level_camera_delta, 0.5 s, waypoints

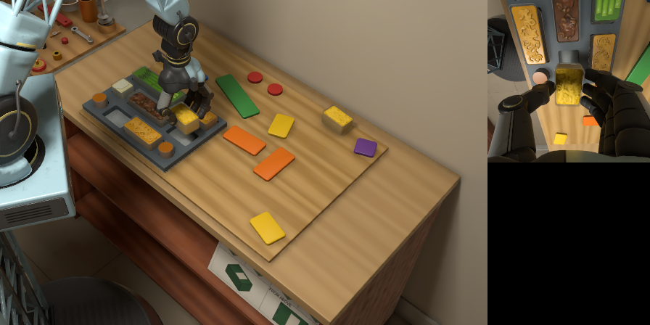R -142 1110 1149, 1 100 0, 76 0 65, 48, tips 0 -36 176, 30 34 178, 0 34 178, -30 34 178. Base. Camera 1243, 1 75 66, 100 -2 0

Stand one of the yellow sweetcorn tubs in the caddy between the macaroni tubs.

R490542514501489501485t500509498i500495499m500495499r500495499 B500500500
